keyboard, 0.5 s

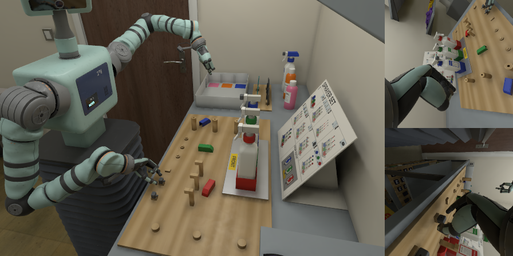R -157 608 669, 68 71 -18, 25 0 97, 18, tips 12 18 105, 13 60 105, 6 36 62. L 60 377 1079, 32 94 12, -36 0 93, 0, tips 18 -37 67, 14 -40 105, 5 -37 62. Base. Camera 647, -3 52 85, 100 5 0

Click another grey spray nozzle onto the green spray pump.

R> d7 f8 s1
